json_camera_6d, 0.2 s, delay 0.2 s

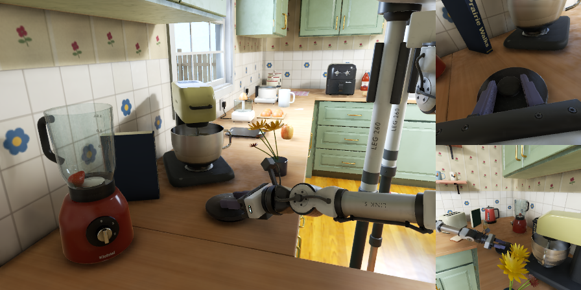R 36 144 779, -70 13 71, 66 -26 70, 44. Camera 419, -2 -95 -31
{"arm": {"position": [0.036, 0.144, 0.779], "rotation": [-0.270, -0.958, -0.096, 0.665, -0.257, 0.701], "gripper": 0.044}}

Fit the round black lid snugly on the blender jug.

{"arm": {"position": [0.027, 0.084, 0.752], "rotation": [-0.287, -0.949, -0.130, 0.568, -0.277, 0.775], "gripper": 0.034}}
